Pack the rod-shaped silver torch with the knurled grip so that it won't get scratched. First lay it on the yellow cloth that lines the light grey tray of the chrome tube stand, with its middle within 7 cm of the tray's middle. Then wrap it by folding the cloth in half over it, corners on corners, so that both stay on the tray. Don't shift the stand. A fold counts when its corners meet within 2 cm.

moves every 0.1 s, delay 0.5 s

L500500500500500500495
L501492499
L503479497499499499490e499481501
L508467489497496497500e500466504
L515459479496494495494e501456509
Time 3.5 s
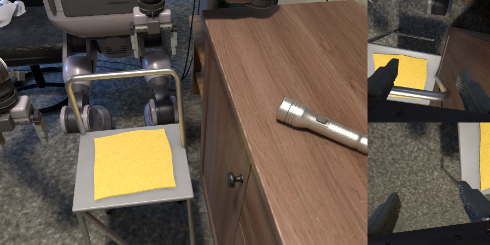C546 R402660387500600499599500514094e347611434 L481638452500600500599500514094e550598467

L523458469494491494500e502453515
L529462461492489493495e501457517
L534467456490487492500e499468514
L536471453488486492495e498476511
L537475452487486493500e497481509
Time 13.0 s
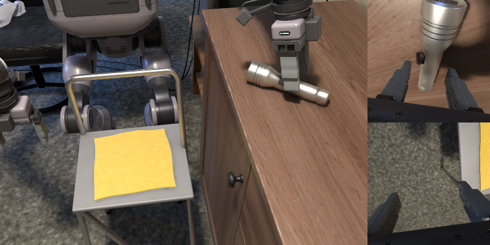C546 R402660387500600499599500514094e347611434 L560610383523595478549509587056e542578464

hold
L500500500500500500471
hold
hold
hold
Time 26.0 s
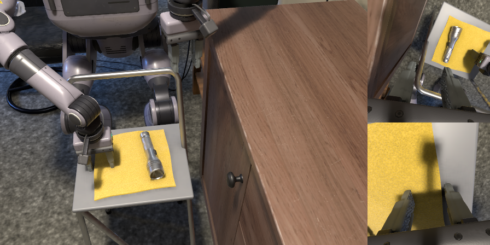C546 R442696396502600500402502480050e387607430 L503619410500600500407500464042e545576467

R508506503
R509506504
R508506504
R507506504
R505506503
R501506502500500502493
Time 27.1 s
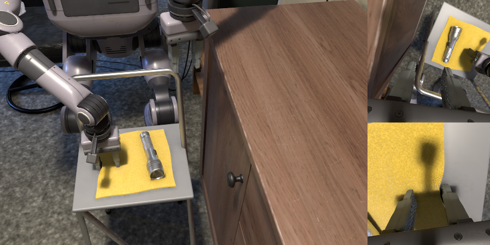C546 R447695397501600500402501480036e392609431 L503619410500600501407500464042e545576467

R498506502500500501493
hold
R497506502500500501494
hold
R497506501501500502496
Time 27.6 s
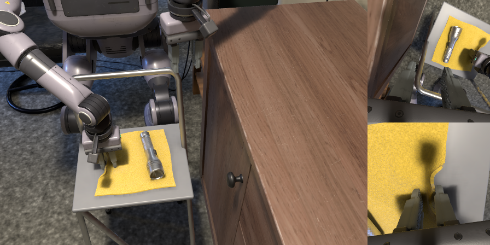C546 R447695397500600500402500480022e392609431 L504619410500600501407500464042e545576467

hold
R498506501501500501497
hold
R498506501500500501500
hold
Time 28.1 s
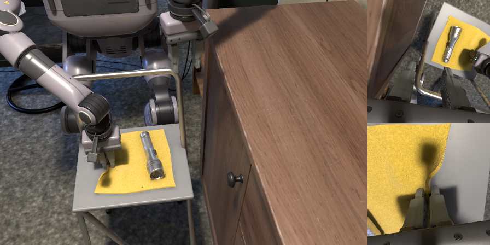C546 R447695397501600500402501480006e392608431 L503619410500600501407500464042e545576467

R501500502
R505491502500499501504
R512482503501499500500
R517474503
R522474503502500497500
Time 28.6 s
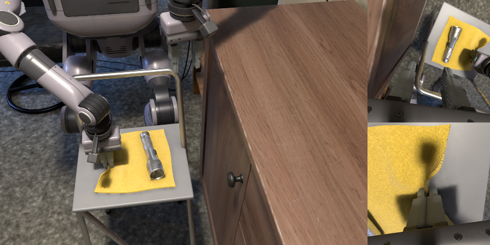C546 R447695397500600500402500480005e392609431 L503619410500600501407500464042e545576467

R526477503503500495500
R530483504503500492500
R534488505503500489500
R537494505503500486500
R538499504503501485500
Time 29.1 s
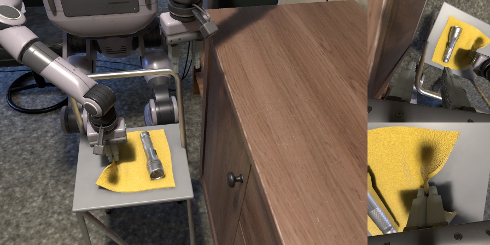C546 R454686399502600501402502480005e395604431 L504619410500600501407500464042e545576467

R537504504502501485500
R536508504502501485500
R530512503501500488500
R521516502501500492500
R511513501
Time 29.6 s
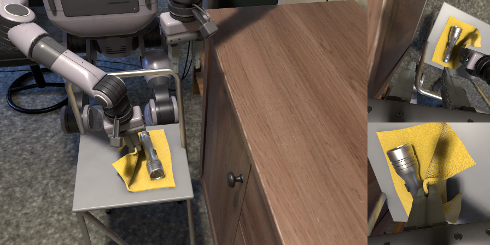C546 R472680401521597507404522481005e402607434 L503619410500600501407500465042e545576467

R504507501
R501501500499500499500
hold
R499500499
hold
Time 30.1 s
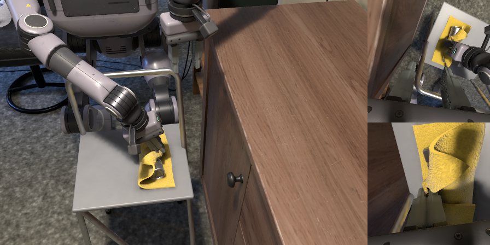C546 R485686403538592510410539482005e409616439 L504619410500600501407500464042e545576467

R500500500500500500530
hold
hold
hold
hold
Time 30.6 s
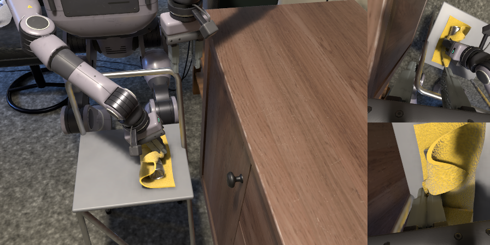C546 R486687403539592509410540481005e409616439 L504619410500600501407500464042e545576467

hold
hold
R499492500
R498479499
R492468497500500501500
R484463495499500504500
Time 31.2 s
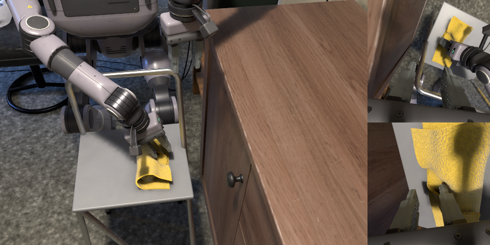C546 R486687403539592509410540481035e409616439 L504619410500600501407500464042e545576467

R472468493498500508500
R462476491497500511500
R459484490497500512500
R461487491497500512500
R472491493498500509500
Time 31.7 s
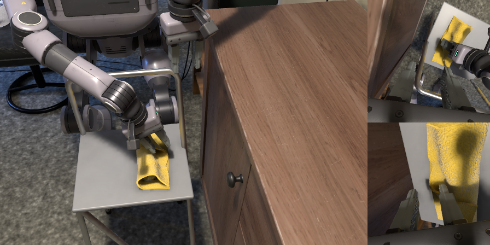C546 R483677402538592509410539481035e402608434 L504619410500600501407500464042e545576467

R487496497
hold
hold
R500502501500499499493
R499509504502496495500
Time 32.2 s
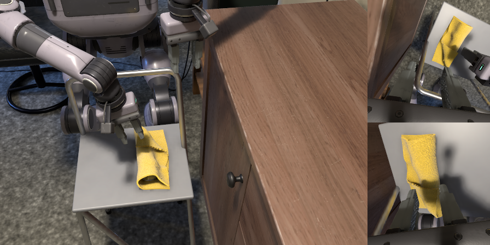C546 R464666397519598503404519480035e392596430 L504619410500600501407500464042e545576467

R497517508504492491500
R496525512505488487500
R495529514506486484500
R495535513506487486493
R497539510504490489500
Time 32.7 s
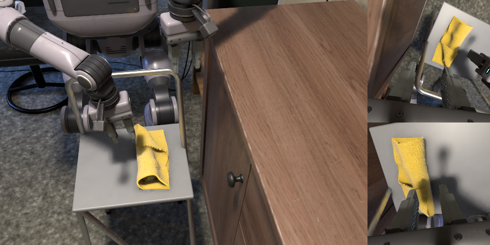C546 R463666397519598503404519479035e390597430 L504619410500600501407500464042e545576467

R507537510502494494493
R516529510
R522515511500500499495
R519505509
R513495506500500500497
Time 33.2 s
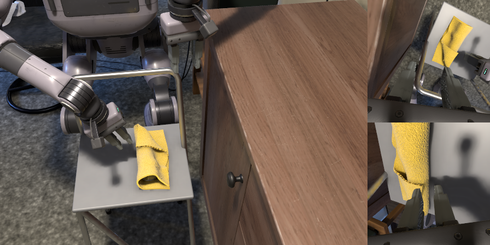C546 R460681404538591519418542462021e380613430 L504619410500600501407500464042e545576467

R508490504
R506487503501500500500
R508489504502500500500
R510490505502500501500
R511492506502500501500
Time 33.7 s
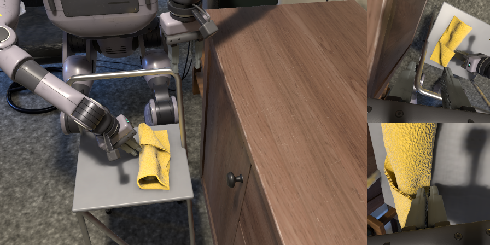C546 R468691409541589521421546460000e388618432 L503619410500600501407500465042e545576467

R511496513503499500500
R512499521504499501500
R513501526505499503500
R513502526504498505500
R513504527504497508500
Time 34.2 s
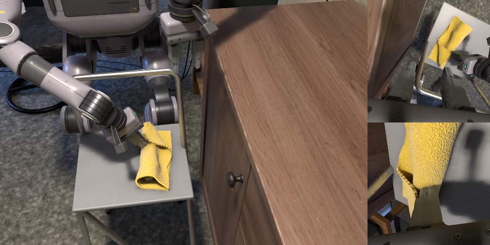C546 R473686411540588524420547461000e391616432 L504619410500600501407500464042e545576467

R511502522503498509500
R505492507502499506500
R498480491500500503507
R492471479498500501500
R485469474496500502516e493476492
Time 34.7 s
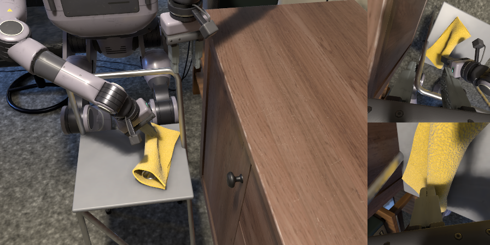C546 R479686423535589531419545463000e399616434 L503619410500600501407500464042e545576467

R476472472494500504500
R468477471491500506528
R464481471490500506500
R462483470489500507513
R462483471489500507500
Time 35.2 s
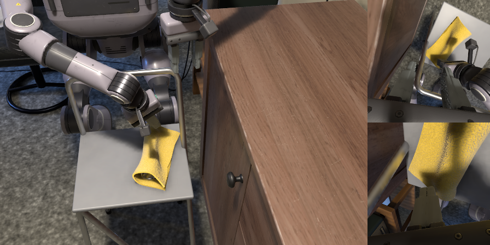C546 R479677421527591531416538462000e401608434 L504619410500600501407500464042e545576467

R463483472490500507509
R466485475491500506500
R472488479492500505500
R484493488495500503500
R494497495
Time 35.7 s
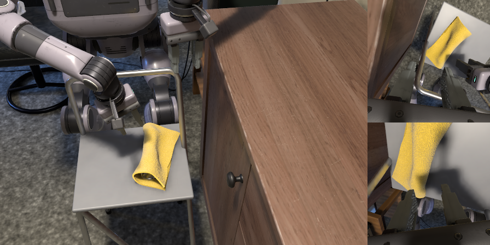C546 R461665405517598514412521457041e389596430 L504619410500600501407500464042e545576467

hold
hold
hold
hold
R509506507502503500492
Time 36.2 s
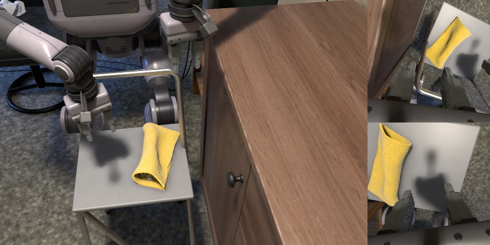C546 R448659395509600501411508455050e382590429 L503619410500600501407500464042e545576467

R519511515503505500500
R527515523505507500500
R531517526506509500493
R534519528506509500500
R533519528506509500493
R533519528506509500500
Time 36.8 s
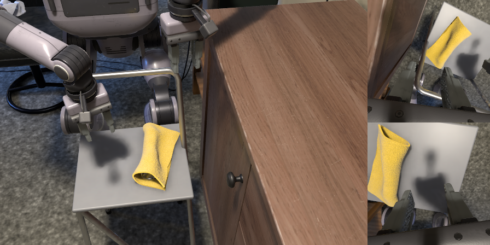C546 R450661397509600503410509458050e385591429 L503619410500600501407500464042e545576467

R533521528506509500493
R527525523505507500500
R520530517503506500493
R511529509
R504523503500501500495
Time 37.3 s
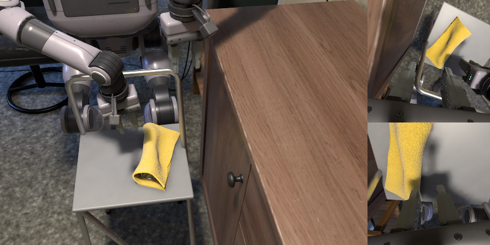C546 R467670411510599512404513473028e399599433 L503619410500600501407500464042e545576467

R500513500
R500505500500500499497
hold
hold
hold
